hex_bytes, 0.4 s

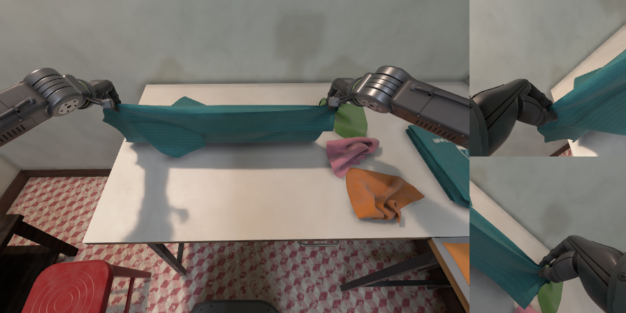R 276 394 500, 0 96 26, -1 -26 96, 0, tips 14 31 105, 19 44 106, 2 41 106, -11 38 102, -23 40 92. L -336 393 491, -1 96 26, 2 26 -96, 0, tips 14 -30 105, 19 -44 106, 5 -42 106, -11 -40 102, -23 -40 92. Base. Head 0 52. Camera 1412, 0 79 62, 100 0 0

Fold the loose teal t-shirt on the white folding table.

80963B9237AA8167FBFFF8008008008008008008008008008008008008008008007FD9D092085E80080DFFF800800800800800800800800800800800800800800800800800800800800
